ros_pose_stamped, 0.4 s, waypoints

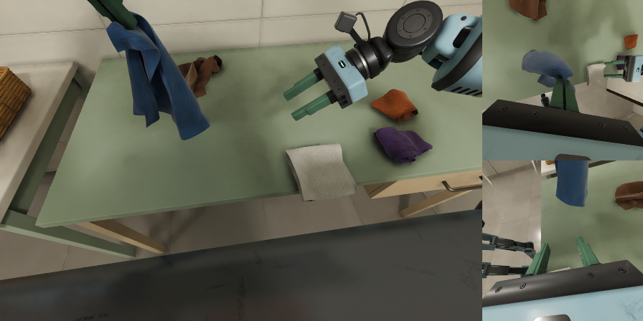R 495 -167 987, -1 79 -61, 100 2 1, 51. L 541 116 1142, 13 -37 -92, -34 -89 31, 2. Base. Head -8 58. Camera 188 -10 1282, 52 -7 -85, -14 -99 0
right_pose: {position: {x: 0.4949, y: -0.1675, z: 0.9868}, orientation: {x: -0.625, y: -0.643, z: -0.313, w: 0.312}}
right_gripper: {position: 0.0510}
left_pose: {position: {x: 0.5412, y: 0.1165, z: 1.1422}, orientation: {x: 0.966, y: -0.159, z: 0.097, w: 0.177}}
left_gripper: {position: 0.0020}
base: {forward: 0.0000, left: 0.0000, turn_left: 0.000}
head: {pan: -0.140, tilt: 1.013}

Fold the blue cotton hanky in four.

right_pose: {position: {x: 0.4952, y: -0.1573, z: 0.9882}, orientation: {x: -0.607, y: -0.623, z: -0.347, w: 0.350}}
left_pose: {position: {x: 0.5179, y: 0.0862, z: 1.1769}, orientation: {x: 0.950, y: -0.206, z: 0.079, w: 0.219}}
left_gripper: {position: 0.0000}
base: {forward: -0.0001, left: 0.0000, turn_left: 0.000}
head: {pan: -0.139, tilt: 1.012}
